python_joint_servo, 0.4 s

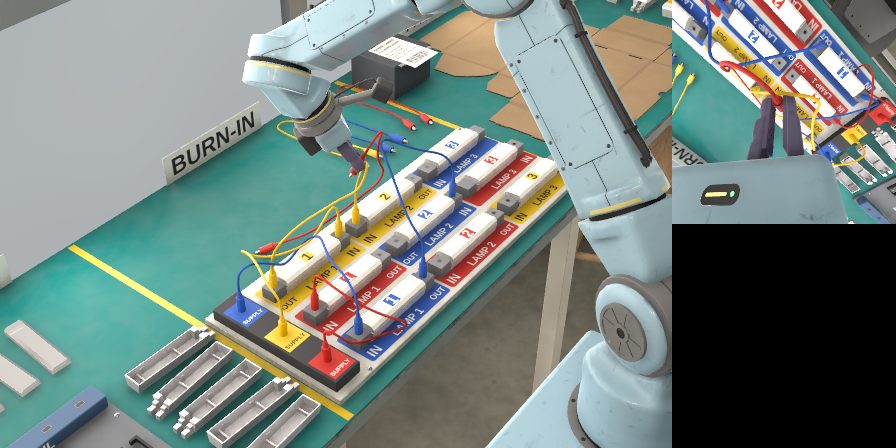R joints 20 38 33 95 -70 98 -56, 540 -60 1001, -30 -41 -86, -81 58 0, 10. Torso joints 518. Base. Camera -180 797 1750, 53 -59 -61, -77 -64 -4
arm.servo_j([0.351, 0.672, 0.584, 1.652, -1.223, 1.702, -0.972])
arm.gripper.move(0.010)
torso.move(0.518)
base.move(0.000, 0.000, 0.000)

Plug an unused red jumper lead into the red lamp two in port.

arm.servo_j([0.279, 0.711, 0.448, 1.622, -1.267, 1.947, -0.951])
arm.gripper.move(0.000)
